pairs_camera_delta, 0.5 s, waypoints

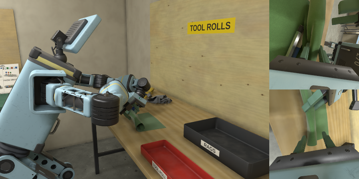R -9 132 1175, 44 62 65, 72 -68 16, 54. L -22 147 1286, -39 85 -35, -74 -52 -43, 30. Base. Camera 501, -2 -97 -24

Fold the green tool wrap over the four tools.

R: position x=+20 y=+1 z=-26 rotation rx=-2.3 ry=-2.5 rz=+7.6 grip=-3 | L: position x=+0 y=-6 z=-1 rotation rx=+6.8 ry=+4.1 rz=-15.8 grip=-4 | base forward=+0 left=+0 turn_left=+0.0
